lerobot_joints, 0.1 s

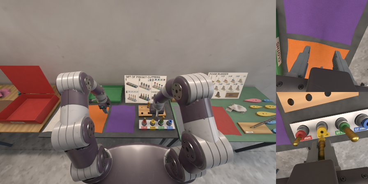R joints -11 8 35 112 0 25 12, 360 -128 184, 1 0 -100, -1 -100 0, 15. L joints 11 23 27 99 1 31 -102, 431 258 168, 0 -1 -100, -100 1 0, 52. Torso joints 783. Base. Head 0 48. Camera 22 1 838, 67 0 -74, 0 -100 0
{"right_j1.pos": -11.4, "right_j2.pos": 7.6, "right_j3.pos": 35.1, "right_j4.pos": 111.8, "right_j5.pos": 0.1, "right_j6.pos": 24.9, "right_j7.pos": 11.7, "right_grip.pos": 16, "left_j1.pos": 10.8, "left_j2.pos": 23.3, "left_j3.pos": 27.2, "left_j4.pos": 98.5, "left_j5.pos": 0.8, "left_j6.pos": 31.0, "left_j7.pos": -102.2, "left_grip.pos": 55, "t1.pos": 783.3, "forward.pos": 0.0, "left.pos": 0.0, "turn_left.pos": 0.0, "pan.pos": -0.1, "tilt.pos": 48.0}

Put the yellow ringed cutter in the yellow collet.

{"right_j1.pos": -11.2, "right_j2.pos": 8.1, "right_j3.pos": 35.3, "right_j4.pos": 111.4, "right_j5.pos": 0.1, "right_j6.pos": 24.6, "right_j7.pos": 11.6, "right_grip.pos": 0, "left_j1.pos": 10.8, "left_j2.pos": 23.3, "left_j3.pos": 27.2, "left_j4.pos": 98.5, "left_j5.pos": 0.8, "left_j6.pos": 31.0, "left_j7.pos": -102.2, "left_grip.pos": 55, "t1.pos": 783.3, "forward.pos": 0.0, "left.pos": 0.0, "turn_left.pos": 0.0, "pan.pos": 0.0, "tilt.pos": 48.0}
